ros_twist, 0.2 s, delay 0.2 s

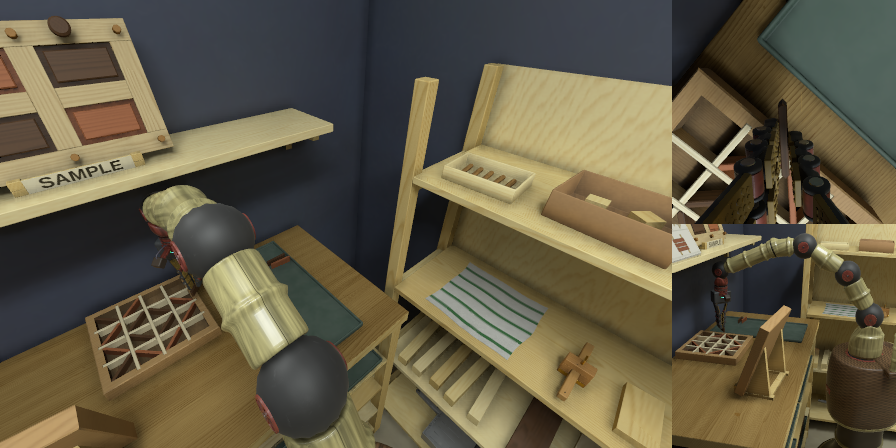R 711 -261 82, 1 -7 -100, -92 -40 2, 7. Base. Camera 21 111 774, 38 -71 -59, -88 -48 0

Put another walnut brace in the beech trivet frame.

twist: {linear: {x: 0.117, y: 0.034, z: -0.009}, angular: {x: -0.04, y: -0.01, z: 0.01}}
gripper: {position: 0.000}
cmd_vel: {linear: {x: 0.000, y: 0.000}, angular: {z: 0.00}}
